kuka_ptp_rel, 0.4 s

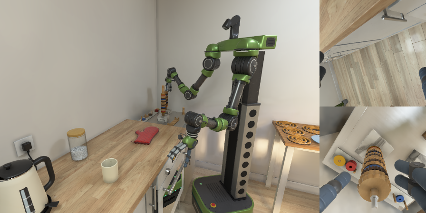R joints 56 28 109 -14 -98 -161, 365 -684 1144, 4 -1 -100, -16 99 -2, 61, tips 0 -40 146, 12 38 147, -12 38 147. L joints 26 14 99 0 -110 0, 582 463 983, 61 29 -74, -66 -32 -68, 126, tips 0 75 145, 12 -74 147, -12 -74 147. Torso joints 713. Base. Camera 826 1223 1513, -18 -94 -28, -98 19 -1

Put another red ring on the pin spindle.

R: PTP_REL {A1 -3.23, A2 7.56, A3 -4.35, A4 7.75, A5 -1.76, A6 0.50}
R: GRIP(53.9)
R: SET_thumb({thumb_x 0.0, thumb_y 1.4, thumb_z -1.0})
R: SET_index({index_x 0.0, index_y -0.7, index_z -1.0})
R: SET_middle({middle_x 0.0, middle_y -0.7, middle_z -1.0})
L: PTP_REL {A1 -0.04, A2 0.08, A3 -0.14, A4 -0.02, A5 0.03, A6 0.03}
